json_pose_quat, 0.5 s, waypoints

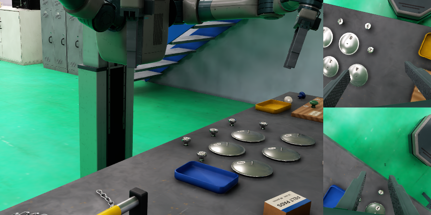R 479 -477 233, -1 0 -100, -48 88 0, 48. L 710 -3 205, -12 -27 -96, -42 88 -19, 118. Camera 1196 -1265 413, -60 76 -27, 78 63 4
{"right": {"position": [0.479, -0.477, 0.233], "rotation": [0.003, 0.247, -0.969, 0.001], "gripper": 0.048}, "left": {"position": [0.710, -0.003, 0.205], "rotation": [0.086, 0.209, -0.967, 0.119], "gripper": 0.118}}

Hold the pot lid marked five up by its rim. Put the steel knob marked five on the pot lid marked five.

{"right": {"position": [0.558, -0.460, 0.182], "rotation": [-0.002, 0.525, -0.851, -0.002]}, "left": {"position": [0.690, -0.069, 0.160], "rotation": [0.182, 0.444, -0.839, 0.256]}}
